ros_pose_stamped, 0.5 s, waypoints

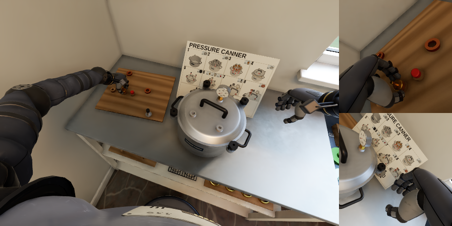R 482 -300 277, 0 0 -100, 96 27 0, 34, tips 16 22 124, 21 71 125, 4 72 125, -13 72 121, -28 74 109. L 664 388 41, 0 0 -100, -99 12 0, 26, tips 15 -26 124, 23 -66 125, 6 -67 125, -10 -40 66, -21 -39 60. Base. Head 12 57. Camera 119 14 729, 54 11 -84, 20 -98 0
right_pose: {position: {x: 0.4823, y: -0.3003, z: 0.2768}, orientation: {x: 0.605, y: 0.796, z: -0.001, w: 0.001}}
right_gripper: {position: 0.0342}
right_thumb: {thumb_x: 0.0155, thumb_y: 0.0223, thumb_z: 0.1239}
right_index: {index_x: 0.0214, index_y: 0.0714, index_z: 0.1253}
right_middle: {middle_x: 0.0041, middle_y: 0.0716, middle_z: 0.1253}
right_ring: {ring_x: -0.0126, ring_y: 0.0719, ring_z: 0.1213}
right_little: {little_x: -0.0277, little_y: 0.0738, little_z: 0.1093}
left_pose: {position: {x: 0.6644, y: 0.3880, z: 0.0407}, orientation: {x: 0.665, y: -0.747, z: -0.001, w: 0.001}}
left_gripper: {position: 0.0263}
left_thumb: {thumb_x: 0.0149, thumb_y: -0.0256, thumb_z: 0.1243}
left_index: {index_x: 0.0232, index_y: -0.0663, index_z: 0.1252}
left_middle: {middle_x: 0.0062, middle_y: -0.0674, middle_z: 0.1251}
left_ring: {ring_x: -0.0097, ring_y: -0.0405, ring_z: 0.0659}
left_little: {little_x: -0.0214, little_y: -0.0389, little_z: 0.0596}
base: {forward: 0.0000, left: 0.0000, turn_left: 0.000}
head: {pan: 0.201, tilt: 0.991}

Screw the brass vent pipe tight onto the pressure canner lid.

right_pose: {position: {x: 0.4823, y: -0.3005, z: 0.2768}, orientation: {x: 0.605, y: 0.796, z: -0.001, w: 0.001}}
right_gripper: {position: 0.0344}
right_thumb: {thumb_x: 0.0155, thumb_y: 0.0224, thumb_z: 0.1239}
right_index: {index_x: 0.0215, index_y: 0.0721, index_z: 0.1249}
right_little: {little_x: -0.0277, little_y: 0.0735, little_z: 0.1088}
left_pose: {position: {x: 0.6643, y: 0.3881, z: 0.0406}, orientation: {x: 0.665, y: -0.747, z: -0.001, w: 0.001}}
left_gripper: {position: 0.0064}
left_thumb: {thumb_x: 0.0159, thumb_y: -0.0334, thumb_z: 0.1236}
left_index: {index_x: 0.0233, index_y: -0.0622, index_z: 0.1253}
left_middle: {middle_x: 0.0062, middle_y: -0.0617, middle_z: 0.1245}
left_ring: {ring_x: -0.0097, ring_y: -0.0405, ring_z: 0.0649}
left_little: {little_x: -0.0214, little_y: -0.0389, little_z: 0.0586}
base: {forward: -0.0001, left: 0.0000, turn_left: 0.000}
